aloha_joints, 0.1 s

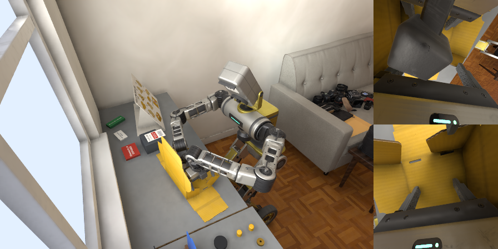R joints 81 10 -78 82 88 -78 -23, 450 87 17, -2 38 -92, 100 6 0, 82. L joints 100 40 -89 95 107 -102 -30, 428 169 88, -17 -1 -99, -98 -5 17, 110. Torso joints 239. Base. Camera 763 790 1000, -32 -71 -62, -88 47 -8
[1.748, 0.693, -1.556, 1.652, 1.872, -1.774, -0.530, 1.00, 1.405, 0.172, -1.360, 1.436, 1.536, -1.365, -0.403, 0.74, 0.239, 0.000, 0.000, 0.000]

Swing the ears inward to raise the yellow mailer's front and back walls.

[1.731, 0.699, -1.564, 1.661, 1.841, -1.746, -0.536, 0.95, 1.389, 0.165, -1.377, 1.425, 1.520, -1.351, -0.404, 0.74, 0.238, 0.000, 0.000, 0.000]
